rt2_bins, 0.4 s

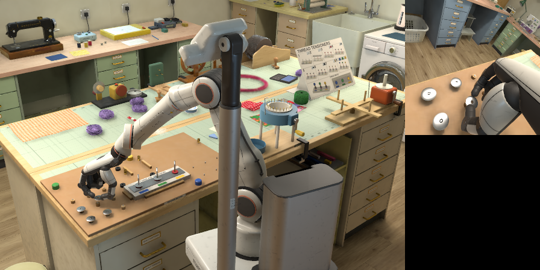R 516 395 43, -9 9 -99, 67 74 0, 11, tips 25 43 155, 25 87 157, 9 62 97, -14 58 86, -30 57 78. Base. Camera -973 645 1042, 81 -37 -45, -41 -91 0

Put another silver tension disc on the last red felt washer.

0 138 80 162 128 127 125 255 129 130 127 128 126 127 128 129 125 127 129 125 128 129 126 128 128 128
